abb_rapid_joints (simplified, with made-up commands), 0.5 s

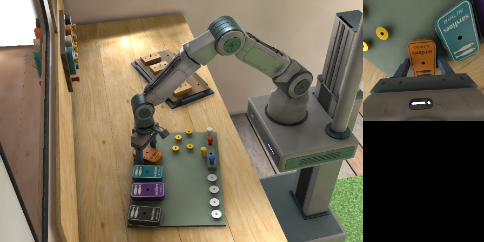R joints -12 43 -9 92 8 45 43, 629 55 25, 0 0 -100, 69 72 0, 72. Torso joints 488. Base. Camera 767 1180 1174, -17 -73 -66, -97 24 -1
MoveAbsJ [-11.7,43.1,-8.7,91.8,8.2,45.3,43.4], v10, fine, tool0;
g_MoveTo 72.3;
Set_torso [488.0];
Set_base [0.0,0.0,0.0];

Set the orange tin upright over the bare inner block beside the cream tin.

MoveAbsJ [-11.4,42.8,-8.5,92.2,8.4,44.9,43.1], v10, fine, tool0;
g_MoveTo 54.3;
Set_base [-0.1,0.0,0.0];
